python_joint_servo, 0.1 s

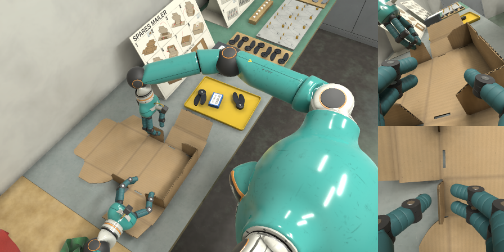R joints 97 31 -86 52 106 -90 -53, 546 -107 883, -25 -2 -97, -5 100 -1, 22, tips 0 -20 146, 12 19 147, -12 19 147. L joints 31 55 -33 93 143 -53 -32, 441 129 893, 11 -98 -15, -89 -3 -46, 54, tips 0 36 145, 12 -35 146, -12 -36 147. Torso joints 469. Base. Camera 35 472 1881, 33 -51 -79, -84 -54 -1
right.servo_j([1.685, 0.538, -1.499, 0.911, 1.844, -1.570, -0.927])
right.gripper.move(0.022)
right.move_thumb(0.000, -0.020, 0.146)
right.move_index(0.012, 0.019, 0.147)
right.move_middle(-0.012, 0.019, 0.147)
left.servo_j([0.544, 0.968, -0.584, 1.621, 2.493, -0.930, -0.564])
left.gripper.move(0.054)
left.move_thumb(0.000, 0.036, 0.145)
left.move_index(0.012, -0.035, 0.146)
left.move_middle(-0.012, -0.036, 0.147)
torso.move(0.469)
base.move(0.000, 0.000, 0.000)

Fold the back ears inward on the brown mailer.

right.servo_j([1.660, 0.526, -1.499, 0.896, 1.826, -1.544, -0.935])
right.move_thumb(0.000, -0.021, 0.146)
left.servo_j([0.540, 0.965, -0.586, 1.618, 2.483, -0.926, -0.578])
left.gripper.move(0.062)
left.move_thumb(0.000, 0.043, 0.146)
left.move_middle(-0.012, -0.036, 0.146)
